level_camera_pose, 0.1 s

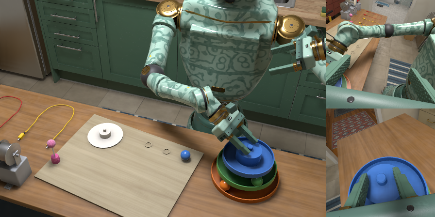R 271 895 858, 71 51 -49, -57 1 -82, 46. L 353 695 1041, -87 44 23, 25 -1 97, 110. Camera 1043, 0 65 76, 100 1 0
R568724465571551451443501418046 L588674510413544523525499597110

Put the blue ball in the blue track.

R568724465571552452443502418046
